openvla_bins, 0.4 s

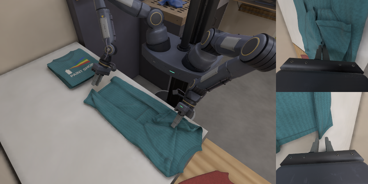R -260 -51 974, -46 86 24, -51 -3 -86, 20. L 184 168 813, -49 85 19, 58 15 80, 3. Base. Camera 756, 0 -66 -75

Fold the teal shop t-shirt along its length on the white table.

132 123 110 158 149 110 15 128 128 128 128 128 128 0 128 128 128
